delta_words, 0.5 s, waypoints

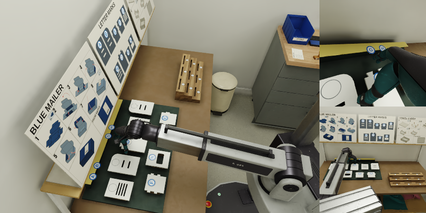R -170 1068 695, -9 99 -14, -54 7 84, 93, tips 15 -10 122, 24 104 119, 6 105 123, -9 31 78, -18 32 71. Base. Camera 1139, 2 75 67, 100 -3 0

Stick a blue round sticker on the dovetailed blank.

R right 14 up 1 away 25 tipaway 6 ccw 27 tipright 1t500500500i500499500m500501499r500500500l501500500 B500500500
